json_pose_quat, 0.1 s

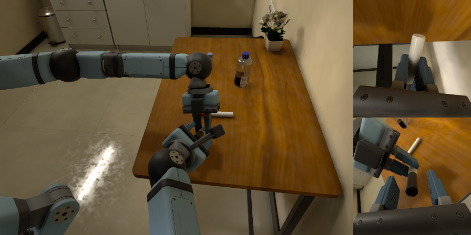R 627 -220 149, 81 42 -41, 20 -85 -48, 52. L 679 -185 121, -23 -42 -88, 63 -75 19, 17. Camera 346 -556 642, 40 60 -69, 80 -59 -5
{"right": {"position": [0.627, -0.220, 0.149], "rotation": [0.270, -0.839, 0.033, -0.471], "gripper": 0.052}, "left": {"position": [0.679, -0.185, 0.121], "rotation": [0.167, 0.917, 0.312, -0.185], "gripper": 0.017}}

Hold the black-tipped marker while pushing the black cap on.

{"right": {"position": [0.619, -0.222, 0.152], "rotation": [0.272, -0.839, 0.029, -0.470]}, "left": {"position": [0.685, -0.181, 0.120], "gripper": 0.000}}
